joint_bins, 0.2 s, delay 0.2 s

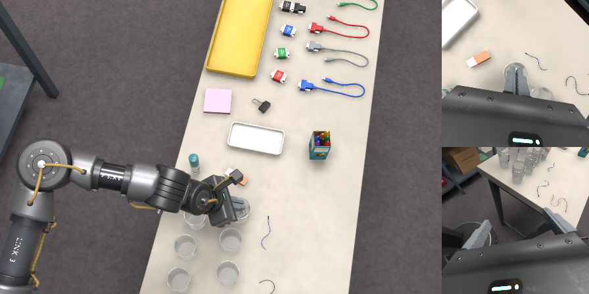R joints 65 45 -46 134 -68 0 -104, 436 -95 987, 17 78 -60, 96 -1 27, 110. L joints 116 43 -122 99 -49 -4 -51, 658 307 960, 51 -15 -85, -28 -96 0, 2. Torso joints 654. Camera 455 9 2143, 19 35 -92, 85 -53 -3

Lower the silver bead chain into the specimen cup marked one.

128 128 128 128 128 128 128 255 128 128 128 128 128 128 128 10 128
